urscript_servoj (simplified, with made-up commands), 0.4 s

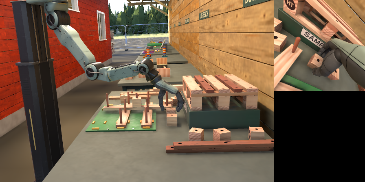R joints 17 35 67 16 -69 -26, 780 -144 57, 0 0 -100, 99 13 0, 61, tips 20 16 149, 27 96 150, 5 96 150, -17 97 146. Torso joints 666. Base. Camera 946 -1457 459, -25 94 -22, 97 25 -5
servoj([0.2989, 0.6145, 1.1721, 0.2721, -1.1960, -0.4583])
rq_move(120)
set_thumb([0.020, 0.016, 0.149])
set_index([0.027, 0.096, 0.150])
set_middle([0.005, 0.096, 0.150])
set_ring([-0.017, 0.097, 0.146])
set_torso([0.666])
set_base([0.000, 0.000, 0.0000])

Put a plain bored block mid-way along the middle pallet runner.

servoj([0.2989, 0.6104, 1.1263, 0.2776, -1.1456, -0.4730])
rq_move(146)
set_thumb([0.020, 0.023, 0.149])
set_index([0.027, 0.088, 0.150])
set_middle([0.005, 0.090, 0.150])
set_ring([-0.017, 0.090, 0.146])
set_base([0.000, 0.000, -0.0002])
